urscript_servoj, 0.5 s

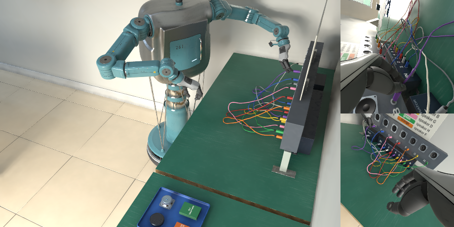R joints 75 58 -72 118 84 -55 14, 439 -141 203, -18 17 -97, 68 73 0, 24, tips 15 27 124, 21 67 125, 4 66 125. L joints -22 67 27 108 82 -45 -63, 455 490 161, 44 33 -84, -59 81 1, 0, tips 16 -39 125, 22 -54 126, 4 -51 125. Torso joints 293. Base. Camera 1545 -815 1114, -70 35 -62, 47 88 -4
servoj([1.3022, 1.0060, -1.2642, 2.0536, 1.4648, -0.9514, 0.2439]) # right
rq_move(191) # right
set_thumb([0.015, 0.027, 0.124]) # right
set_index([0.021, 0.067, 0.125]) # right
set_middle([0.004, 0.066, 0.125]) # right
servoj([-0.3824, 1.1731, 0.4633, 1.8773, 1.4229, -0.7783, -1.1072]) # left
rq_move(255) # left
set_thumb([0.016, -0.039, 0.125]) # left
set_index([0.022, -0.054, 0.126]) # left
set_middle([0.004, -0.051, 0.125]) # left
set_torso([0.293])
set_base([0.000, 0.000, 0.0000])

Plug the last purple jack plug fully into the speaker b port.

servoj([1.3048, 0.9953, -1.2661, 2.0448, 1.4625, -0.9557, 0.2465]) # right
servoj([-0.2023, 1.2670, 0.2568, 1.7166, 1.5475, -0.7203, -1.2005]) # left
set_thumb([0.016, -0.050, 0.122]) # left
set_index([0.021, -0.046, 0.124]) # left
set_middle([0.004, -0.049, 0.124]) # left
set_base([0.000, 0.000, 0.0001])
